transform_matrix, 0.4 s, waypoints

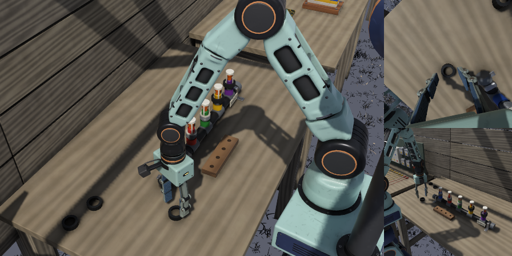R 395 134 54, 0 0 -100, 96 -27 0, 59. Base. Camera -74 765 1004, 41 -63 -65, -84 -54 -1
matrix: 0.270 0.963 0.001 0.395 0.963 -0.270 0.000 0.134 0.000 0.001 -1.000 0.054; gripper: 0.059
base: 0.000 0.000 0.000

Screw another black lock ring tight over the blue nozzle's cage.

matrix: 0.271 0.963 0.002 0.396 0.963 -0.271 0.000 0.135 0.001 0.002 -1.000 0.024
